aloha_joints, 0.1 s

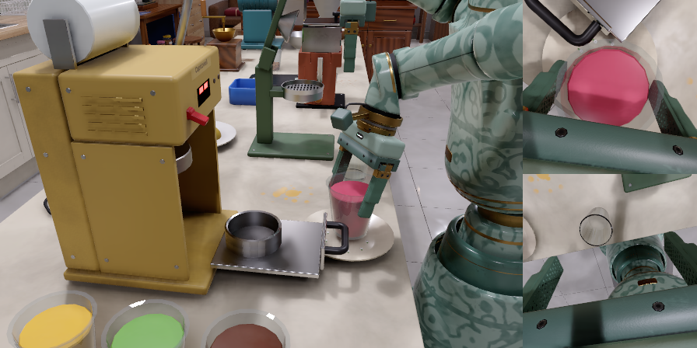R joints 126 2 -87 92 -104 113 -126, 407 64 255, 0 0 -100, 0 -100 0, 110. L joints -23 111 22 141 93 -81 121, 397 341 85, 26 14 -95, 50 -87 1, 88. Torso joints 236. Camera 433 1000 455, 15 -88 -45, -99 -16 -2
[-0.400, 1.930, 0.377, 2.464, 1.626, -1.414, 2.119, 0.80, 2.197, 0.035, -1.521, 1.602, -1.811, 1.979, -2.206, 1.00, 0.236]

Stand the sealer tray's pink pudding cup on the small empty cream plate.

[-0.444, 1.942, 0.379, 2.458, 1.580, -1.385, 2.134, 1.00, 2.196, 0.036, -1.521, 1.603, -1.811, 1.979, -2.206, 1.00, 0.236]
